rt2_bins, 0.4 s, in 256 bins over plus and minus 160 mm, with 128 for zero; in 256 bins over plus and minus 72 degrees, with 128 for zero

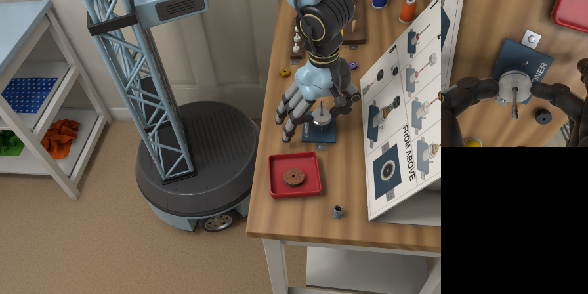R 340 -567 39, 0 0 -100, -100 6 0, 39, tips 0 -32 158, 30 94 177, 0 31 160, -30 95 176. Camera 74 -1185 767, 1 65 -76, 96 -22 -17

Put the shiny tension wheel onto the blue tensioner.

0 128 128 129 128 128 128 190 128 122 130 128 128 128 128 136 131 128 128 128
